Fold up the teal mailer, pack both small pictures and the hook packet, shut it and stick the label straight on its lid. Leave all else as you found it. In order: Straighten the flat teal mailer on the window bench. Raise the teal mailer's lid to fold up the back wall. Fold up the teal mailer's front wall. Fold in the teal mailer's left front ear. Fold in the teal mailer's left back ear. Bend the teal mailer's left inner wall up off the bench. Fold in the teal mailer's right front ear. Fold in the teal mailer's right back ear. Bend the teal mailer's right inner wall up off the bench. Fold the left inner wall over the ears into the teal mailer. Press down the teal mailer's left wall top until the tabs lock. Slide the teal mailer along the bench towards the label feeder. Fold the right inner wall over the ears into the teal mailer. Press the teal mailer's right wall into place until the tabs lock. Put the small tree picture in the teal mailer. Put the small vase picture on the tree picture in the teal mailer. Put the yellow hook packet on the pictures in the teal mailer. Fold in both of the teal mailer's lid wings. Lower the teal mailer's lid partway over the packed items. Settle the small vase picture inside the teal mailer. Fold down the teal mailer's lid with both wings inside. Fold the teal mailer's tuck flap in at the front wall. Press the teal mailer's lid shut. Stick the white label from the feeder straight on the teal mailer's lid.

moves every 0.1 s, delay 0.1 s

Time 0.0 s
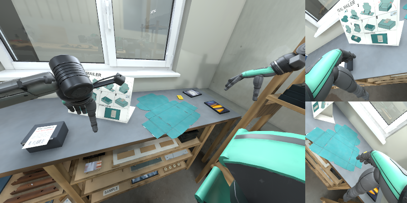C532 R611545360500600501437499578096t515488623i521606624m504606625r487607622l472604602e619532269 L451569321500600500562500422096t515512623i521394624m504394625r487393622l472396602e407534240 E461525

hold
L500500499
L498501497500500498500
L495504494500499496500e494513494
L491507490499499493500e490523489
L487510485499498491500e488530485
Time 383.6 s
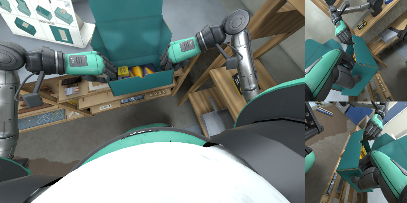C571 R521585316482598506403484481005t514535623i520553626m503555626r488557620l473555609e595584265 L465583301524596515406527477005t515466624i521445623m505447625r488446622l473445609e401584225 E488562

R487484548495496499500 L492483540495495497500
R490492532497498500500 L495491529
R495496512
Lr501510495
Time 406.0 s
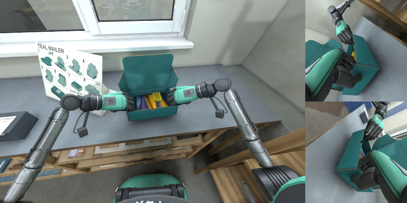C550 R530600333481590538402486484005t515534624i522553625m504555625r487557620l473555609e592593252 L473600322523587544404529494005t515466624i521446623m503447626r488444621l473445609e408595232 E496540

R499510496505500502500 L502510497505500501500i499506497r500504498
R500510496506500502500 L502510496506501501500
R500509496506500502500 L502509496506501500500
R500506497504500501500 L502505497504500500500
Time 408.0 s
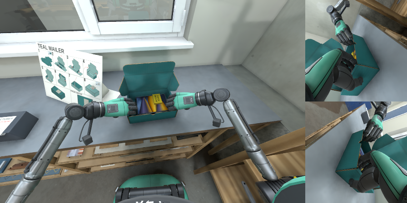C550 R529606331478586546403485483027t515525624i522567626m504568625r488568622l473570609e592595244 L474605321521583551404527496026t515474624i521433625m504432625r487432622l472430610e409595226 E496540

R502486500497501501500i500504500 L498488499496501500500t500503500i500496500m500497500
R502482500495502502500t500498500m500502500 L498484499495501500500
R503483500495502502500 L498484499494500500500
R503483500495502501500 L498483499494500500500
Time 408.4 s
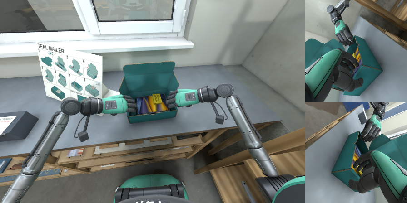C550 R530600331478588542403483485034t515522624i521572625m504571625r488572621l473574609e592594246 L473600321522586546404526496033t515477624i521429625m504429625r487428622l472426610e407594229 E496540

R503483500496502501500 L498485499494500501500
R501489500 L499490500
hold
R500499500
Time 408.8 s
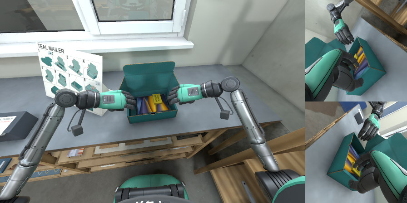C550 R531595331478589539403481488034t515522624i521572625m504572625r488572621l473574609e593593249 L472596320521589540403525494033t515477624i521429625m504429625r487428622l472426610e406593235 E496540

hold
Re496502501
Re487507500
Re478512500
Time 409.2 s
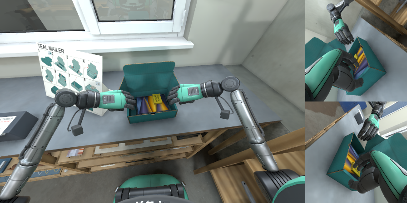C550 R531595331477589539403481488034t515522624i521572625m504572625r488572621l473574609e592593250 L472596320521589541403525494033t515477624i521429625m504429625r487428622l472426610e406593235 E496540

Re473513500
Re475511501
hold
hold
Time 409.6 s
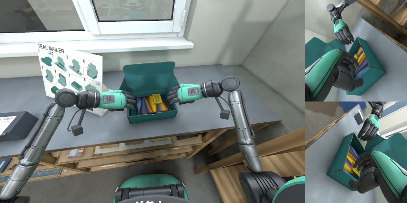C550 R531595331477589539403480488034t515522624i521572625m504572625r488572621l473574609e583598249 L472596320521589541403525494033t515477624i521429625m504429625r487428622l472426610e406593235 E496540

L500499499
hold
hold
R515493499497501501500t500497500i500502500m500502500r500503500l500503500 L485491494500500499500t500502500i500498500m500498500r500498500l500498500
R530485498495501502500t500492500i500508500m500508500r500508500l500508500 L471481488t500508500i500492500m500492500r500492500l500493500e488494487
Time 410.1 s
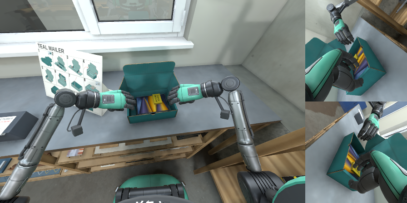C550 R531595331477589539403481488034t515522624i521572625m504572625r488572621l473574609e582598249 L472595320521589541403525494033t515477624i521429625m504429625r487428622l472426610e406593235 E496540

R531473494492502504500t500487500i500513500m500513500r500513500l500513500 L471468484500501499500t500513500i500487500m500487500r500488500l500489500
R522464492490502506500t500484500i500516500m500516500r500515500l500516499 L481459487t500517500i500484500m500484500r500486500l501487500
R515460499489502507500t500486500i500513500m500513500r500513500l500512498e514485521 L487456498498500498500t500515500i500486500m500486500r500486500l501489499
R510462510489502507500r500508500e515480527 L489459513496498497500
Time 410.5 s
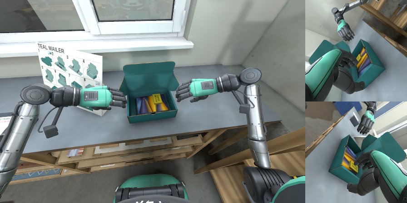C550 R541585329473591531404474492059t515510624i522584626m504584625r488585622l472588609e586595253 L462584315522589541404527495058t515489624i521416625m504416626r487417622l472414610e401590232 E496540

R503469524491502506500e507479535 L490466529495498496500l499495498
R496475535493501505500e496480540 L492471539495498495500l499497499
R492479541493501504500e490478542 L493474543495497495500
R492478542494502504500e488475540 L494474544495497494500
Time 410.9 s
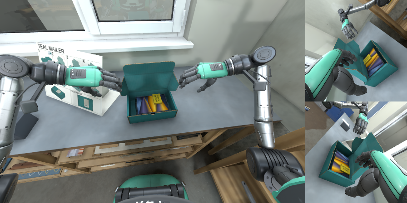C550 R543572336466592519406465499076t515501624i522592626m504592625r488592622l473591609e589587266 L458570324526590536405531491076t515499624i521408625m504408626r487407622l473409608e399584247 E496540

R492478541494502504500e487474538 L495477541494496494500
R492481538493502504500e486474534 L498482536493495492500
R490491528490502506500 L504495523492492490500
R488502515488503509500 L509508510491490488500
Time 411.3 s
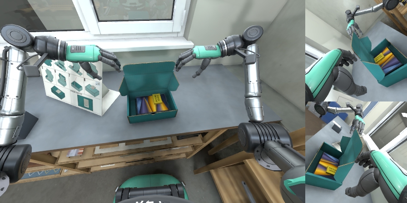C550 R540563352461591510408460505076t515501624i522592626m504592625r488592622l473591609e584576282 L457560341532590529409538483076t515499624i521408625m504408626r487407622l472406608e403577263 E496540

R486512503486504510500 L512517501490489487500
R487515498485504510500 L513518498490489486500
R487517497485503510500 L514519497490489486500
R487517497485503510500 L514519498490488487500
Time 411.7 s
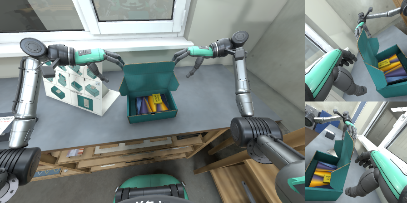C550 R534566355449586495415451517076t515501624i522592626m504592625r488592622l473591609e579577284 L462565343545587522421550464076t515499624i521408625m504408626r487407622l472406608e407583260 E496540

R487517497485503510500 L513519498490488487500
R488515496486503509500 L512518497490490487500
R492510497491502506500 L508512498494494492500
hold
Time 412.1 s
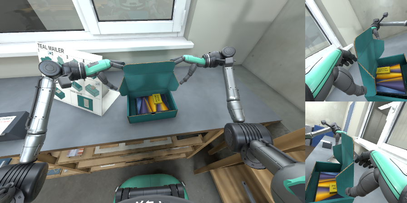C550 R529573354437575480423444532076t515501624i522592626m504592625r488592622l473591609e575581281 L468573342557580517438556445076t515499624i521408625m504408626r487407622l472406608e411590252 E496540

hold
L500500500500500500500
R499500500 L501500500
R493500498 L506500501499501499500
R486500497 L512500502498502499500
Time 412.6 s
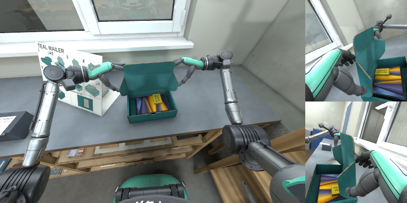C550 R527574353435573478425444534076t515501624i522592626m504592625r488592622l473591609e574582281 L469574342559579517441557443076t515499624i521408625m504408626r487407622l472406608e412591251 E496540

R483500496 L515500502498503499500
R482500495 L516501502498503498500
R482501495 L516501502498502498500t501499500
R483500496 L515501502499502498500
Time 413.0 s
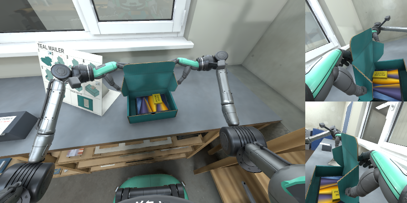C550 R521574352436573478424444534077t515500624i522592626m504592625r488592622l473591609e572584280 L474574343561578513440556443077t514500624i521408625m504408626r487407622l472406608e414591254 E496540

R489500497 L509500502t501497501
Rt500502501
L501500500500500500500
Rt501503501 Lt500496500
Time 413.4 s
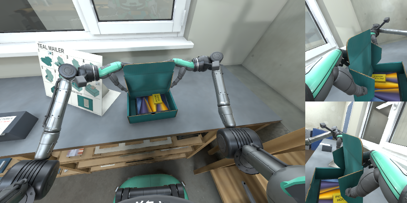C550 R517574351436573478424444534077t514500624i522592626m504592625r488592622l473591609e570585279 L478574343563577511440557444078t515501624i521408625m504408626r487407622l472406608e416591255 E496540

Lt500495500
Rt502503500
R500501499t502503500 L500500499
R502504492505500501500 L501504493501503497500
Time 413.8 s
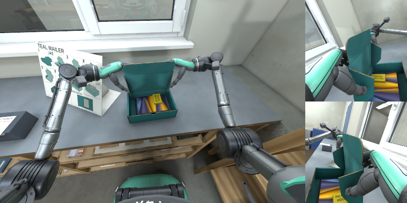C550 R517574351436573478424444534076t514501625i522592626m504592625r488592622l473591609e570585279 L478574343563577510440556444077t515499624i521408625m504408626r487407622l472406608e416591255 E496540

R504509484510501502500 L502510486503507495500
R505512479515501503500t501502500 L504514481508507497500
R504513478517500503500 L504515479514503501500
R503515480518500503500 L504516479517501502500
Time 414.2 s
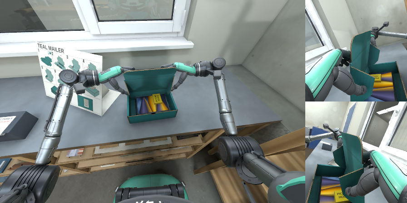C550 R518577346434574488426439527075t515502625i522592626m504592625r488592622l473591609e572590272 L479578339566574510438562451075t515498624i521408625m504408626r487407622l472406608e417594251 E496540

R503517481517500503500 L504517480518500503500
R503519482517500503500t501501500 L504519483518500503500
R503519484517500503500i499500500 L503519485517500503500
R501513490511500502500t501500500 L502514490511500502500t502499501
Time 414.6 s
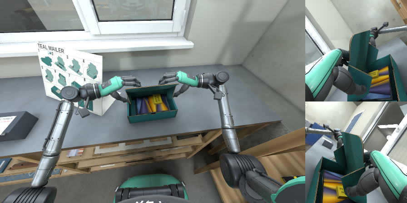C550 R519584339431572506428431511075t515502624i521593625m504592625r488592622l473591609e572598260 L480584331563572529436569468075t514497624i521408625m504408626r487407622l472406608e419599238 E496540

hold
Ri500498500
R500501500500499500500 Lt502499500
R500500500 Lt500499500i500502500m500501500r500504500l500503501
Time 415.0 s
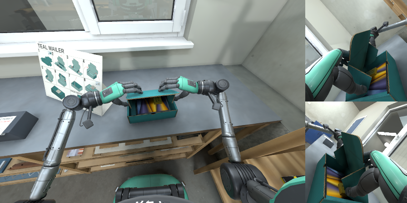C550 R520587337430570513430429504076t515501624i520593625m504592625r488592622l473591609e571600255 L480588329562570536435571474075t515498625i521407625m504408626r487407622l472406608e420600232 E496540

R500500500t500501500i501498500 Lt500494500i500504500r500505500l500505502
Lm500502500l500504501
Lt500494500i500504500r500503500l500503501
Lm500502499r500503500l500502500
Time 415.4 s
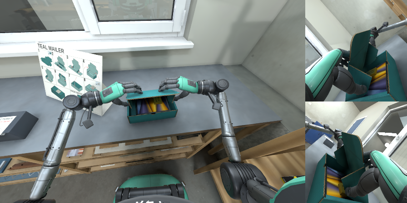C550 R520587337430570513430429503076t516501624i521593625m504592625r488592622l473591609e571600255 L480588329562570535434571474073t515496625i521408625m504409626r487412622l472410609e420600232 E496540

R500501500 Lt500497500m500502500l500500499
Ri500497500 Lt500498500r500502500l500500499
Rt499500500 Lt500499500
Ri500497501
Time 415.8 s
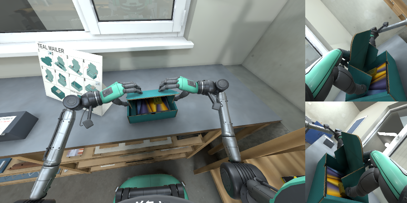C550 R520588337430570513430429503076t516502624i521593625m504592625r488592622l473591609e571600255 L480588329562570535435571474070t515495625i521409625m504411625r487415622l474416611e420600232 E496540

Lt500499500i500502500
Lt500499500i500501500
R502500500 L497500499t500499500
R507500501 L490500498501501500500
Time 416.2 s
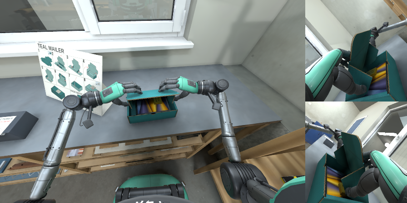C550 R520588337430570513430429503077t515501624i521593626m504592625r488592622l473591608e571600255 L480588329562570535435571474071t515497624i521410625m504411625r487415622l474417611e420600232 E496540

R512501502501500500500t500501501 L484502497502501500500t500499500
R514502502 L482505495504500500500
R514503501502500501500i500497500 L486510493507500501500t500501500i501499501m500498500r500493500l499494498
R513504499504500501500i500499500r500499500l499502499 L494514491511500502500t500502500i501498501m500497500r500492500l499489497
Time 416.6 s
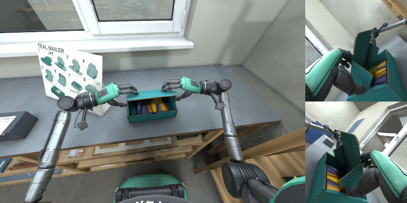C550 R524588337430570514430429503076t515501625i521592626m504592625r488592622l473591608e573599255 L475589328562569537435572477071t515496624i520409625m504411626r487415622l474417611e419600230 E496540

R510508497507500501500t500504500i500499500m500499500r500501500l499503499 L500518491513500503500m500497500
R506513494510500501500t500508500i500498500m500498500 L501520492514500503500l499492497
R503517492513500502500t500498499i500502499m500501500r500501500 L501517494512500502500t500501500i501504500
R501519493514500502500t500496499
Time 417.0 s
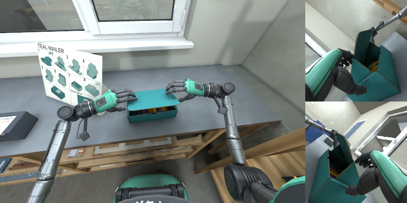C550 R528591337429567520431428496071t515505625i521590626m504591625r488593622l472593608e573600253 L473595325560563549432573489076t515498624i521404625m504408626r487407622l473408608e422602222 E496540

R501516495512500502500i500503500e499504486 Li501505500l499497499
L500501500500501501500
R500502499502500500500 Li501504501
hold
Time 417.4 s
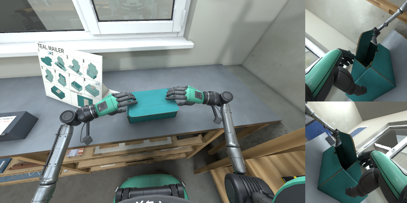C550 R528597335427561530433427485077t515501624i521593625m504593625r488593622l472594608e572602247 L474597325560561552432573493076t515499624i521407625m504408626r487407622l473407608e423602220 E496540

Ri501499500
Ri501498500 Li500503500
R499502499501501500500 L497496501497499500500t500505500i500497500m500494500r500494500l500495498
R499506497503502499500 L492489504490497500500t500511499i499491500m500489500r500490500l500492496
R499510495504504498500 L490485505486494501500t500512499i499489500m500487500r500487500l500492496e488496507
